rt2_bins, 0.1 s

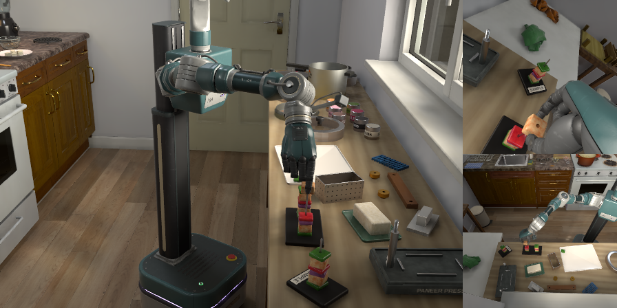R 718 -474 1002, 9 5 -99, 47 -88 0, 13, tips 16 27 124, 15 66 125, 7 45 62, -10 43 56, -22 42 51. Base. Camera 1142 -1424 1500, -51 77 -38, 83 56 1

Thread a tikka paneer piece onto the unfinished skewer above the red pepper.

0 128 128 127 128 128 128 254 128 128 128 128 128 128 128 128 128 128 128 128 128 128 128 128 128 128
